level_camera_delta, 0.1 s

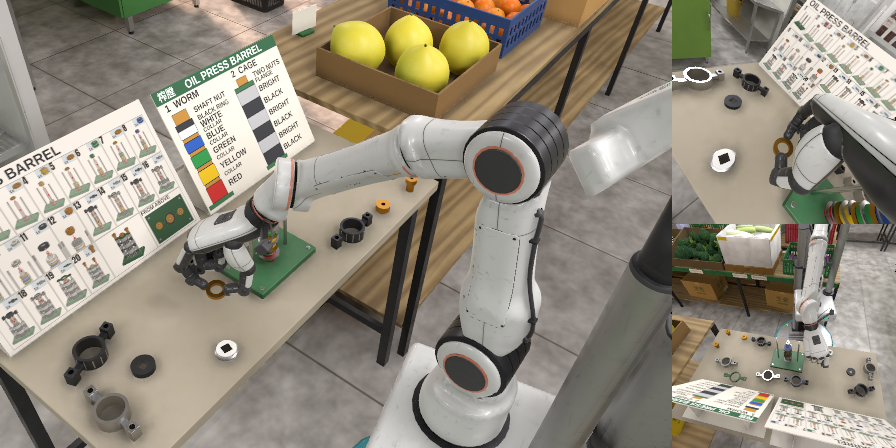R -180 894 780, -4 99 -12, -98 -1 21, 17, tips 24 40 155, 25 92 156, 9 64 88, -14 61 79, -31 59 72. Base. Camera 959, 4 67 74, 100 -6 0

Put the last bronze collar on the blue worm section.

R528457504511496497485t501514495i502487494m500499500r500500500l501499500 B500500500
